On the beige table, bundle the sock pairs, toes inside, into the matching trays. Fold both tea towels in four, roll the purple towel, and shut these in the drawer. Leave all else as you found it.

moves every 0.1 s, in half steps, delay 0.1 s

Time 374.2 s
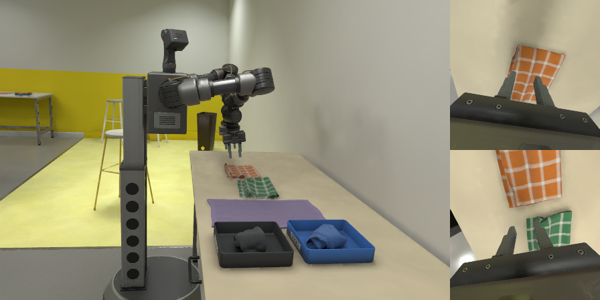C512 R517607699512598513598486513038e538509645 L512609758511599495599489513038e506506812

R521452429484500516500e488450437 L505440455507498515500
R520454431485502514500 L504442454507500515500
R514468453489502509500 L502460467
R504488481495500504503
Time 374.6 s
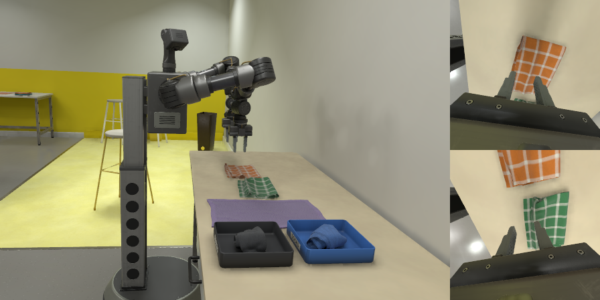C512 R522597686502600503599498514038e536499632 L513597750502600500599498514038e508495801

L499498502
hold
hold
hold
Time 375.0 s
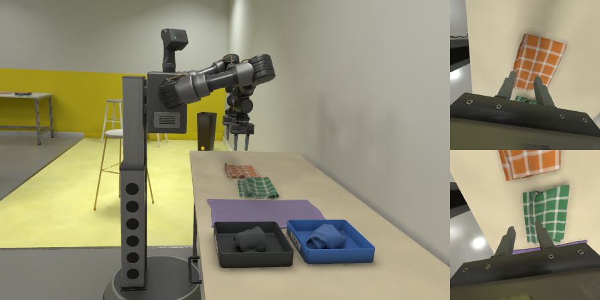C512 R522595684500600500599500514041e535498630 L513595748500600500599500514038e508493799

hold
hold
hold
R499500504 L500502503
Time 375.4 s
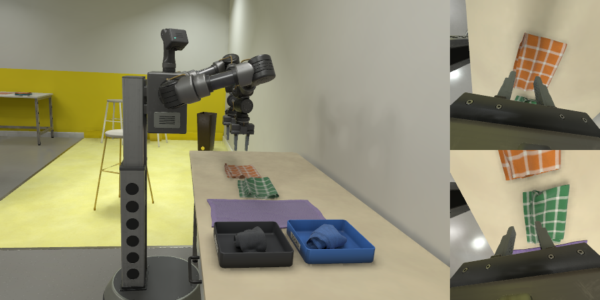C512 R522595683500600500599500514041e535498630 L513595748500600500599500513038e508493799

hold
hold
hold
E507499
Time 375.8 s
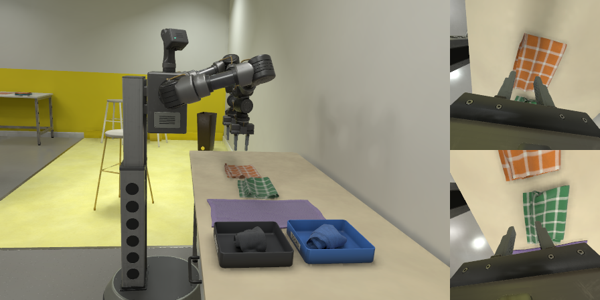C512 R522595684500600500599500514041e535498631 L513596748500600500599500513038e508493800

E527496
E558492
E593487
E623483
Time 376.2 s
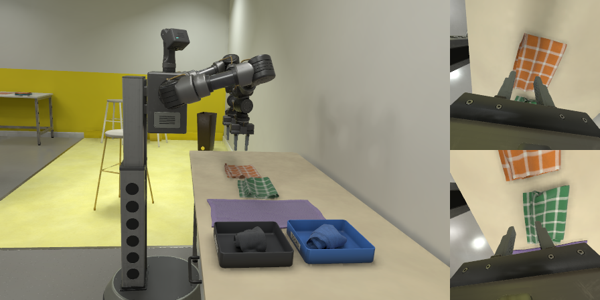C512 R522595684500600500599500514041e535498631 L513596748500600500599500513038e508493800

E644480
E654478
E652478
E638480
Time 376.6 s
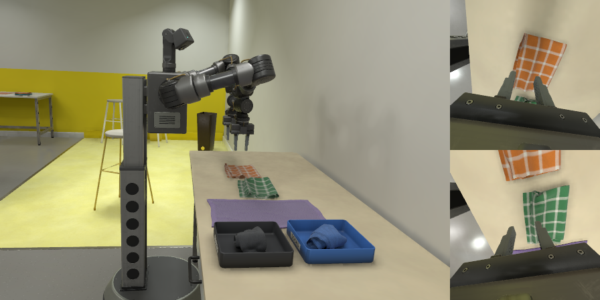C512 R522595684500600500599500514041e535498631 L513596748500600500599500513038e508493800

E613484
E579489
hold
hold
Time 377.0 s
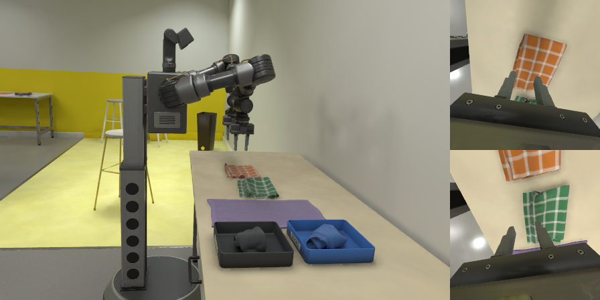C512 R522595684500600500599500514041e535498631 L513596748500600500599500513038e508493800

hold
hold
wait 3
B500500499
B499500495
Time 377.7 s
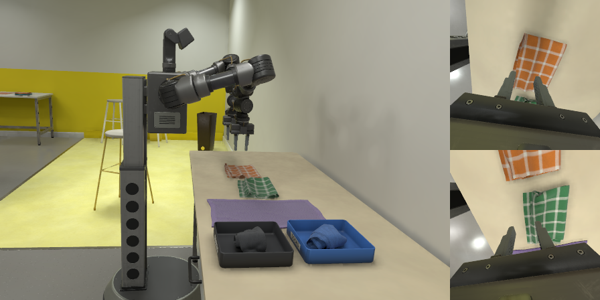C512 R522595684500600500599500514041e535498631 L513596748500600500599500513038e508493800

B497500488
B495500480
R499498498500502500500 B494500473
B492500466
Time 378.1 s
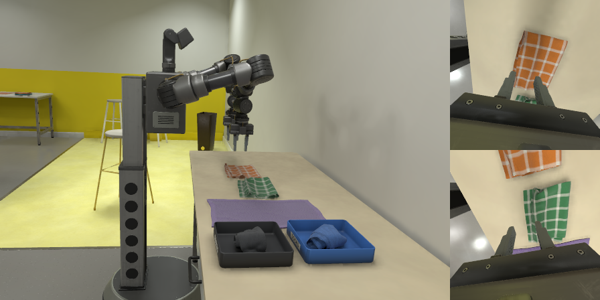C512 R521596681500600500599500511041e532498627 L514596745500600500599500511038e510493797

R498500498 B490500460
R498500498 B489500453
B488501447
L498498498 B486501441
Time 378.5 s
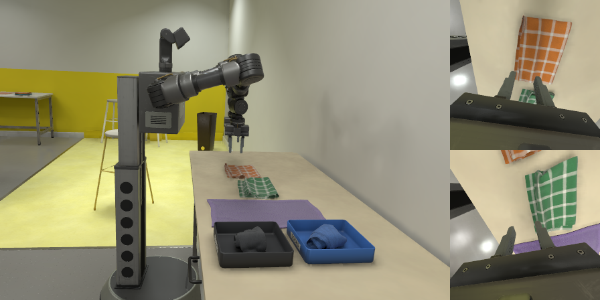C512 R514595669500600500600500499041e520498615 L515596734500600500600500499038e517493786

B485501437
B484501432
B482501427
L500500500 B481501424
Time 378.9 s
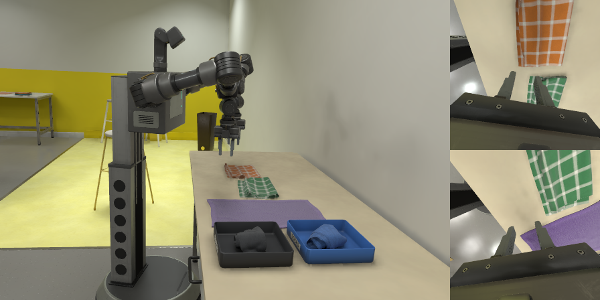C512 R502595652500600500598500481041e498498597 L514595716500600500598500481038e525493766

B481501421
R498500498 B481502416
B480502415
B479502413
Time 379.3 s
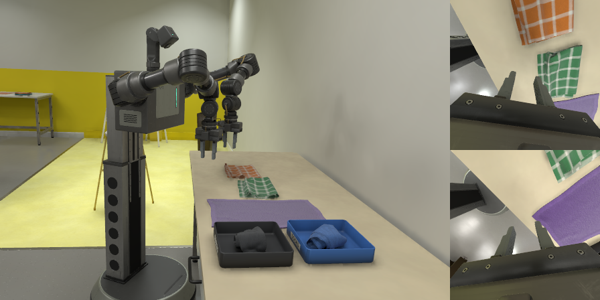C512 R481595634500600500591500459041e465498582 L508595694500600500591500460038e530493740

R498498501 B479502414
B479502412
B478502411
L500500500 B478502411
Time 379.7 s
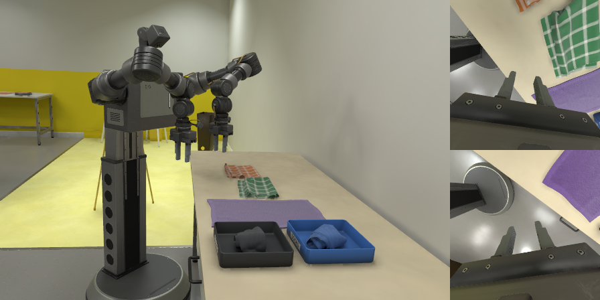C512 R455595620500600500578500438041e426498574 L495595671500600500578500438038e529493711

B479502414
B480502415
B481502418
B481502420
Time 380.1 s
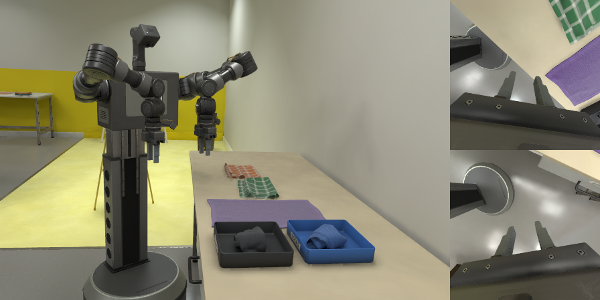C512 R425595613500600500560500420041e386498576 L477595653500600500560500420038e520493683

B482502425
B483502428
R502500501 B483502432
B484502437
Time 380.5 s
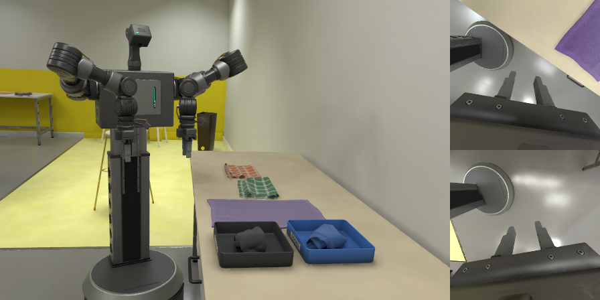C512 R398595614500600500541500409041e351498586 L458595641500600500541500409038e506493660

B486501442
B488501448
L502500501 B489501452
R503500499 B490501458
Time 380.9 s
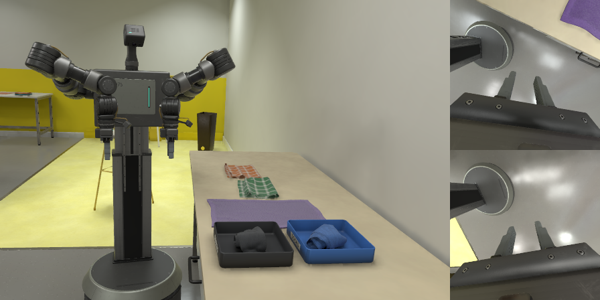C512 R378595619500600500524500403041e328498600 L442595635500600500525500403038e492493645

R502500501 B492501465
L502500501 B494501472
B495501479
B497501485
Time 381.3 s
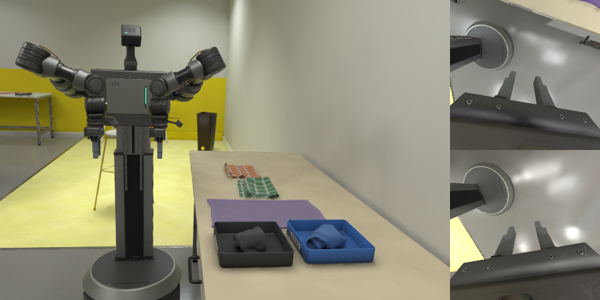C512 R367595623500600500514500401041e315498609 L431595633500600500514500401038e483493638

R502500499 L502500501 B499501493
hold
L502500501
hold
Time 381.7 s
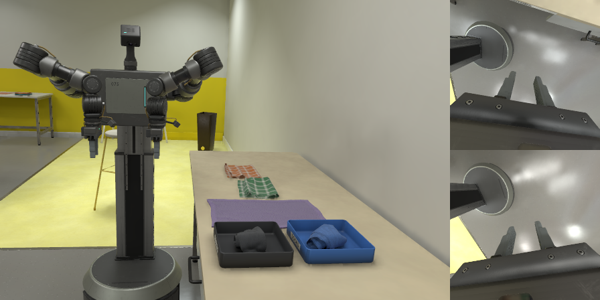C512 R365595624500600500511500401041e312498612 L429595632500600500512500401038e481493636

hold
B500500500
B503500500
B509500500
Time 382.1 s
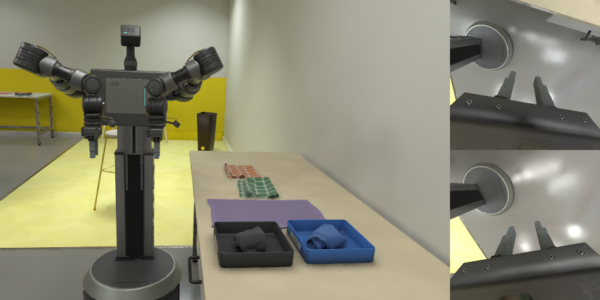C512 R364595624500600500511500401041e311498612 L429595632500600500512500401038e481493636

B517500500
B525500498
B533500496
B541499494
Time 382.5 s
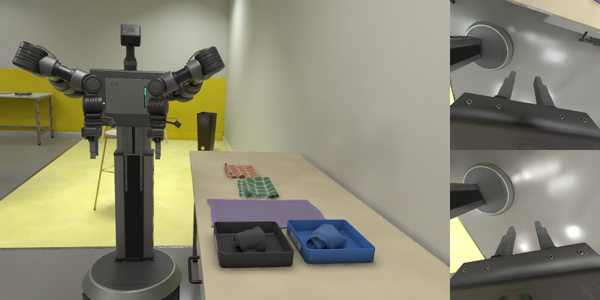C512 R367595618500600500513500401041e314498605 L431595627500600499513499401038e483493631

B548499494
B554499496
B560499498
B565499499
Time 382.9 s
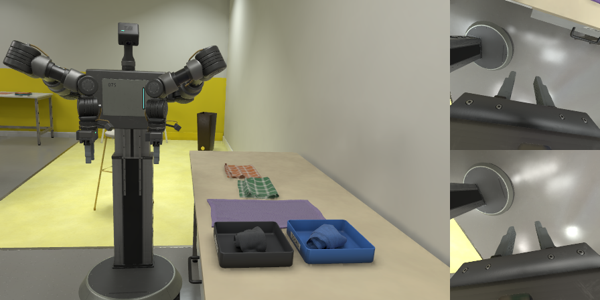C512 R368595599500600500512500401041e316498586 L433595608500600499512499401038e485493612

B569499499
B571499500
B573499501
B574499502
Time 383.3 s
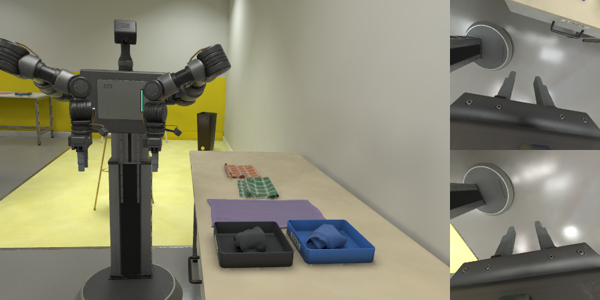C512 R372595571500600500512500401041e319498559 L437595579500600500512500401038e488493583

B575499502
B573500503
B572500503
B570500502
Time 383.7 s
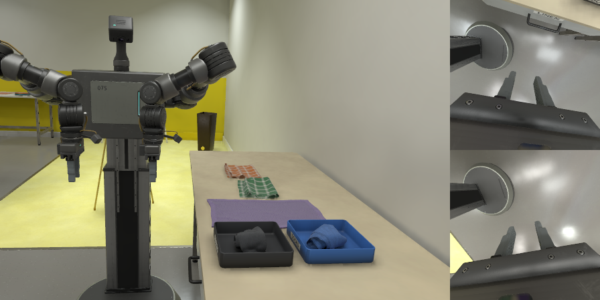C512 R376595540500600500512500401041e323498528 L441596549500600500512500401038e492493553

B567499500
B561500501
B555500502
B549500502
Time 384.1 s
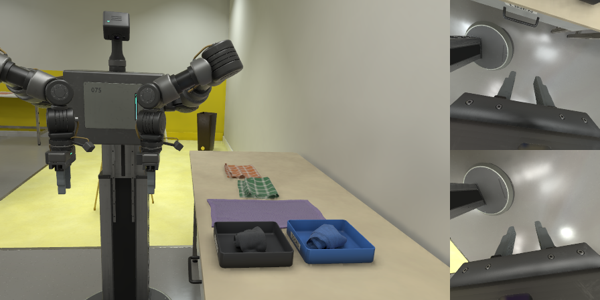C512 R380596512500600500512500401041e327498500 L444596521500600500512500401038e496493526

B542500501
B536500501
B529500501
B520500500
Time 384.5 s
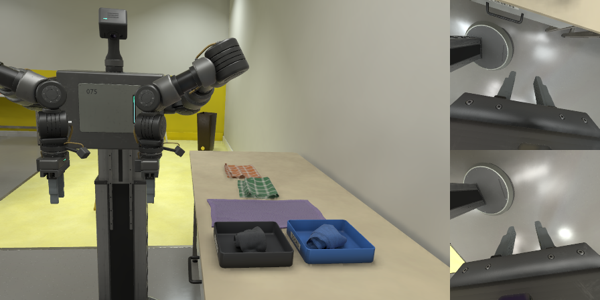C512 R383595494500600500513500401041e330498482 L447596503500600500513500401038e499493508

B511500500
B504500501
B501500505
B501500512
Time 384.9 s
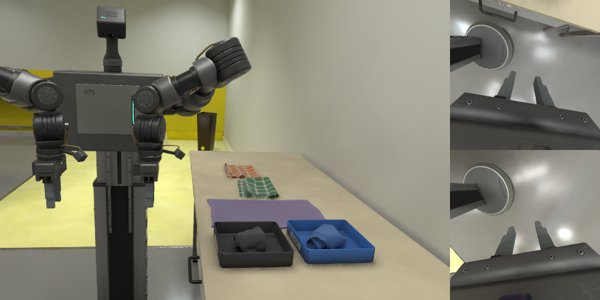C512 R383596488500600500513500401041e331498476 L448596497500600500513500401038e500493502

B503500520
B504500527
B505500534
R502500501 L502500501 B506500541
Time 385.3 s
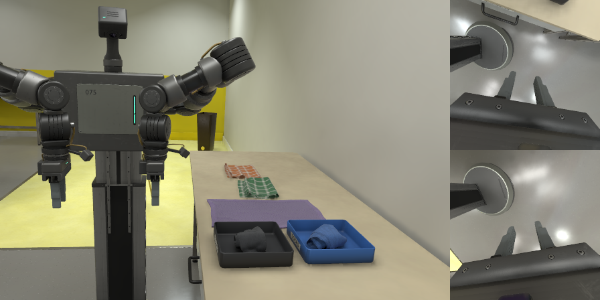C512 R389595487500600500518500402041e336498472 L453595499500600500518500402038e504493506

B507500547
B507500553
R503500499 L502500501 B508500558
B509500564
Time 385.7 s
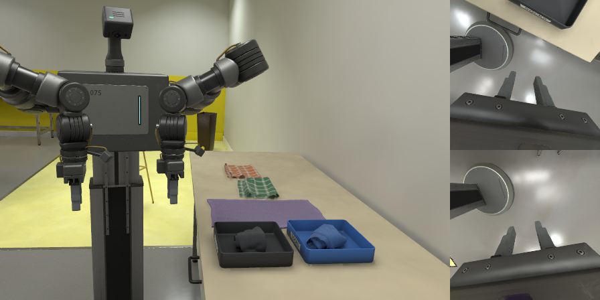C512 R403595484500600500530500405041e353498462 L465595505500600500531500405038e515493518

B510500569
L502500501 B510500575
B511501578
B512501580
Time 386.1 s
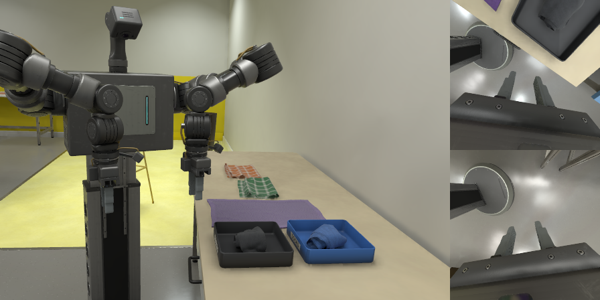C512 R425595483500600500548500412041e380498452 L482595516500600500549500413038e528493539

B512501583
R501500501 B512501586
B512501588
B513501589
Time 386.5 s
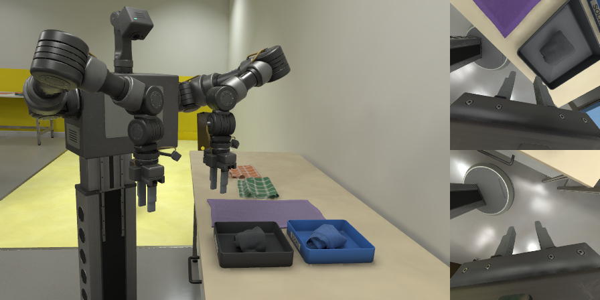C512 R451596488500600500568500426041e415498447 L499596533500600500568500426038e538493567

B513501590
B513501589
B513501589
B512501587
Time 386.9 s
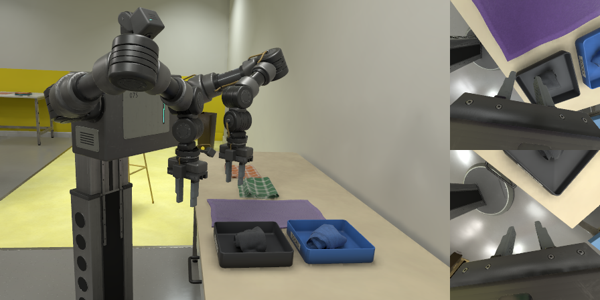C512 R477595500500600500584500446041e453498452 L512596556500600500584500446038e541493598

L499500503 B512501584
B512501581
B511501578
B510501575
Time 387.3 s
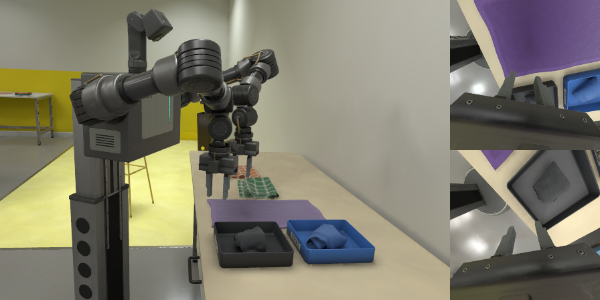C512 R498595518500600500595500468041e487498465 L518596580500600500595500468038e537493628

B510501571
B510501566
B509501561
R500500498 L500500498 B508500554
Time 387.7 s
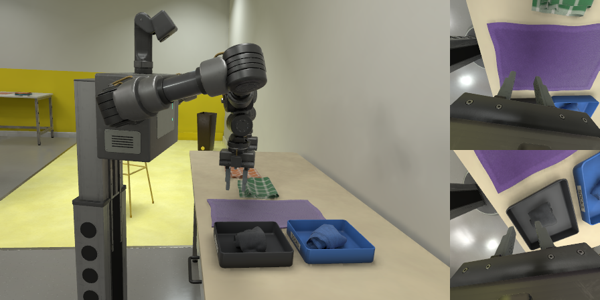C512 R512595536500600500599500489041e512498482 L519596601500600500599500489038e527493652

B507500548
B506500542
B505500537
B504500530
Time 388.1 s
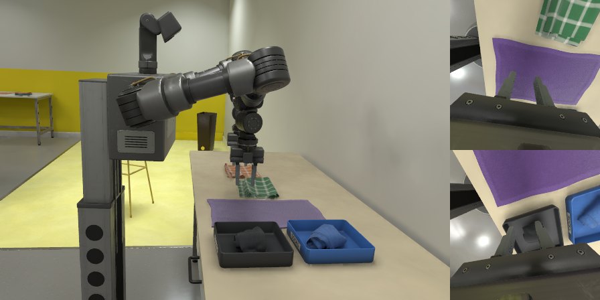C512 R520595550500600500600500503041e527498496 L517596615500600500600500503038e518493667

B503500523
R498500498 L500498498 B502500515
L501498496 B501500508
hold
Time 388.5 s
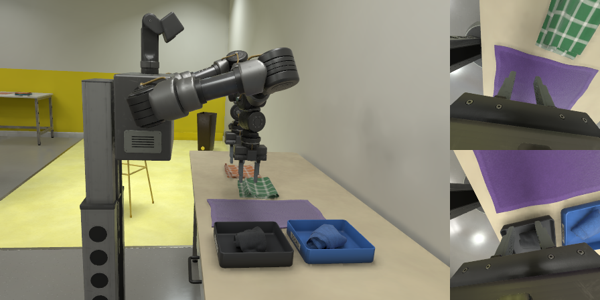C512 R523595558500600500599500510041e534498504 L516596623500600500599500510038e512493674

hold
hold
hold
R464528512 L468528490
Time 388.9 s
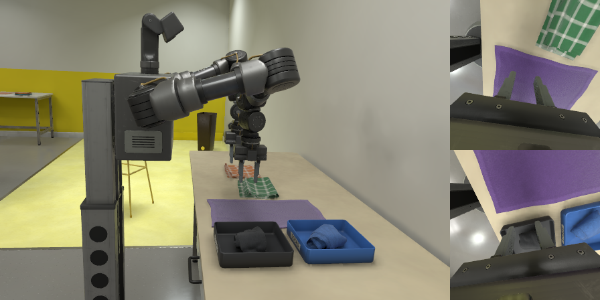C512 R523595558500600500599500510041e534498505 L516595622500600500599500511038e512493674

R427556521500500498500 L433556479500500498500
R406574528 L414574472
R415570526501500496497 L421570476
R424568522 L431568479499500498500
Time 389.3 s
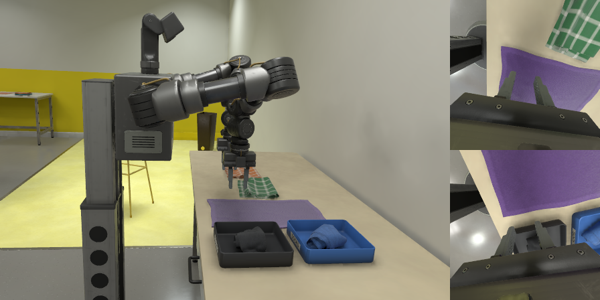C512 R512604561501600500599499510041e537505514 L506604619501600500599499511038e517500668

R435564519500500498500 L441566481e528566431
R451560513499502498500 L456562485500502498500e523562442
R465558508 L468558490500502498500
R479556503500500498500e495554538 L481556495501500496500
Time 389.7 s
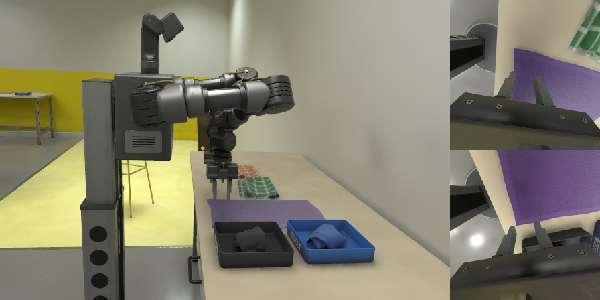C512 R499617565503600500599497510038e537518530 L494617615503600500599497510038e523513655

R489554501501500496500 L490554500501500496500
R496552501 L496552499501500496500
R496550499501500496500 L496548499
R498548500 L496546499499500496500
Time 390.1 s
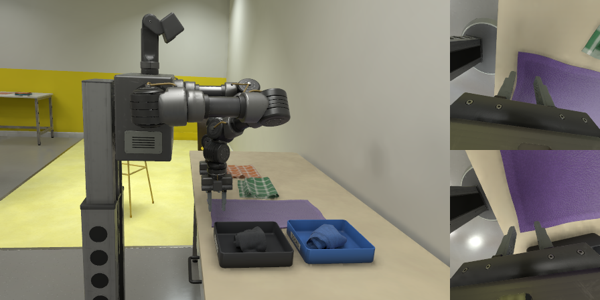C512 R496628565505600500599495510038e536528535 L491628615505600501599495510038e525525651

R498542500501500496500 L498540501
R500526500 L500526500
L500512500
hold
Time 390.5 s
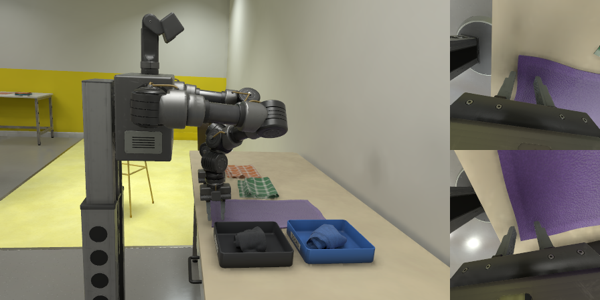C512 R496636565507600501599493510038e536536536 L491636615507600500599493510038e524534651

hold
L500498500
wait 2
L500498500
hold
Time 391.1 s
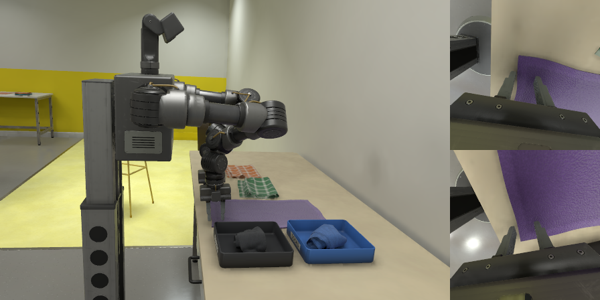C512 R496636565507600501599493510038e536536536 L491636615507600500599493510038e524534651

hold
hold
R500506500 L498506500
R500512500 L498512500e497520505
R500514500 L500514500e495528513
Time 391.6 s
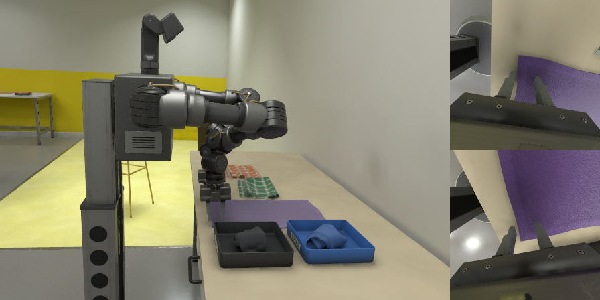C512 R496636565507600501599493510038e536537536 L491636615507600500599493510038e524534651

R500512500 L500512500e493530513
R498510500 L500508500e496520509
R500506500500500500495 L500506500500500500495e495514503
R502504500 L504504501
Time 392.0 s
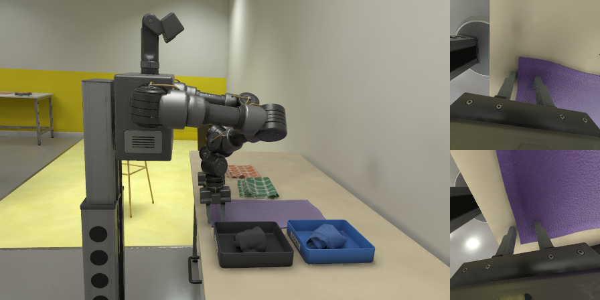C512 R496639565507600501599493510038e536539536 L491638615507600500599493510038e524540653

R504504501500500500490 L504504501500500500490
R506502501 L506502501
R506502500500500500494 L506502500500500500494
R508504500 L508502500
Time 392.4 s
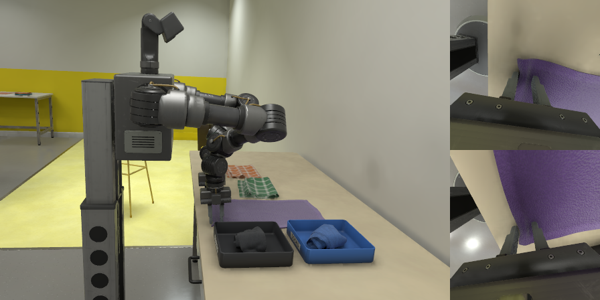C512 R496639565507600501599493510028e536539536 L491639615507600500599493510028e523540654

R506504500500500502496 L506502500500500500496
R508504500 L508502500
R508504500500500500494 L508502502500500500494
R508504500 L508502502
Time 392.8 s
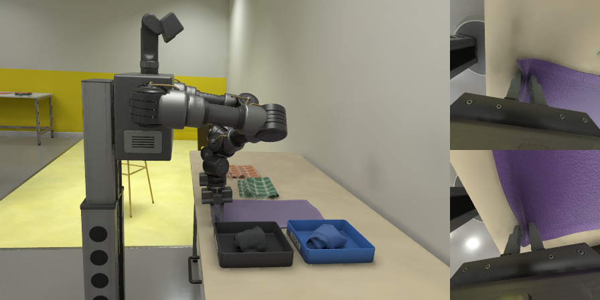C512 R498639565507600501599493510018e536539534 L492639615507600500599493510018e523540655

R506504500500500500494 L508504502500500500494
R510504500500500500494 L508504500500500500494
R510506500 L510504500
hold
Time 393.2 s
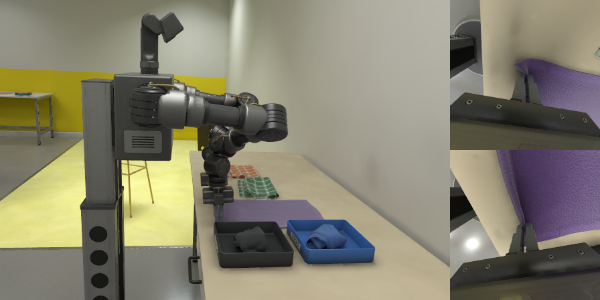C512 R499639565507600501599493510006e536539533 L494639615507600500599493510005e523539656

R506504500499500504500 L506502501501500502500
R508496500497500514490 L506494501500500515500
R511488499496500526500 L510486500498500526500
R512482501498500534500 L514480501496500534500
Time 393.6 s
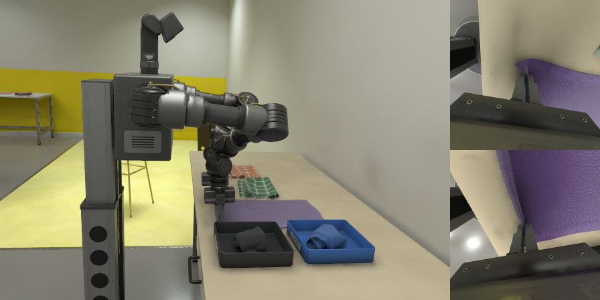C512 R500638565504600500599496510004e537538531 L495638615504600501599496510005e523539657

R514480501497500538500 L514480501495500536500
R516478502497500538500 L516478502497500538500
R518478501497500538500 L518480501496500540500
R520482501497500538500 L520482501497500538500
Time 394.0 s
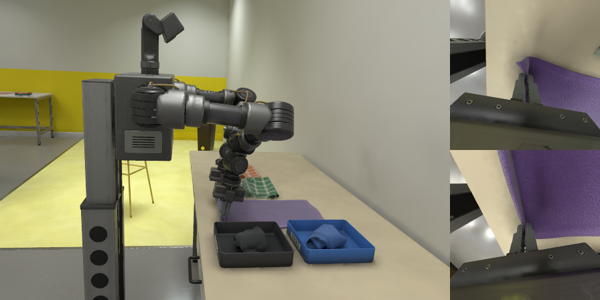C512 R503635566481598497598520510004e539535520 L498634616481598498598519510005e521534668

R522488501496500540500 L522486501497500538500
R522494503497500538500e499502506 L522492503497500536500
R520498503497500536500 L520498503497500536500
R518502502498500534500 L516504502497500536500
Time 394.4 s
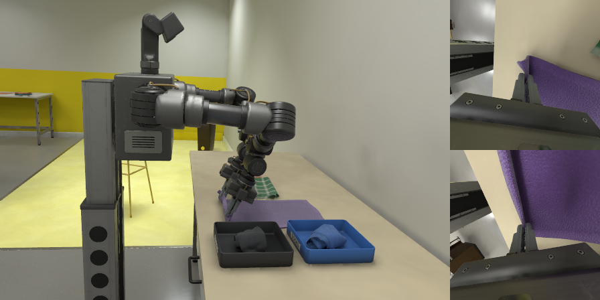C512 R507632566456590495589544509004e539535518 L502631616457590496590544509005e521534668

R516508500498500534500 L516510502498500534500
R516514500495500536500 L516514500498500534500
R515518500496500534500 L516518502496500532500
R508512502497500522500 L510512500497500520500
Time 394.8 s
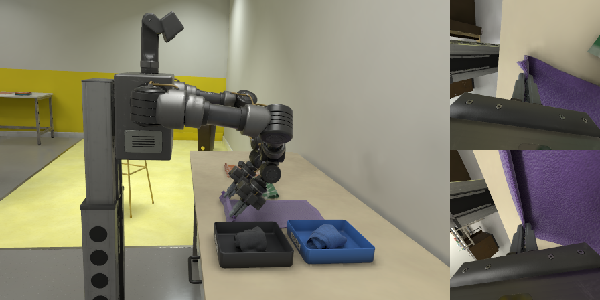C512 R510633566437577494577564508004e538539524 L505633616437577494577564508005e522538661

L504504501500500508500
hold
hold
R500500500
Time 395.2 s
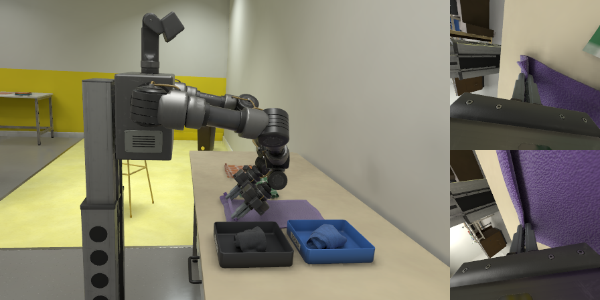C512 R512635567430571492570571507004e537542529 L507634616430571493570571507005e523541655

hold
hold
hold
L498500500
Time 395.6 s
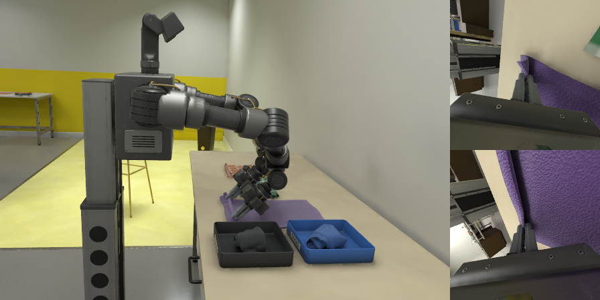C512 R512635567430571492571571507004e537542529 L507634616430571493570571507005e523541655

R497498497
L498502500
hold
hold
